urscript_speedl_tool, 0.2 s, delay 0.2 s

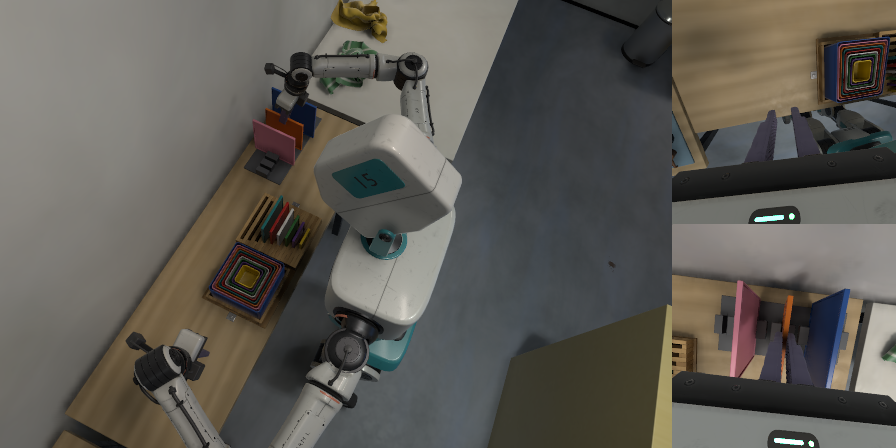R -51 1174 932, -19 98 9, 44 0 90, 7. L -206 1084 155, 8 98 19, 38 -21 90, 24. Base. Camera 2172, 9 90 43, 99 -10 0

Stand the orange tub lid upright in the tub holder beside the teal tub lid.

speedl(in_tool([0.008, 0.000, -0.033, 0.00, 0.00, 0.00]), a=5) # right
rq_move(255) # right
speedl(in_tool([0.000, 0.000, 0.000, 0.00, 0.00, 0.00]), a=5) # left
rq_move(206) # left
set_base([0.000, 0.000, 0.00])
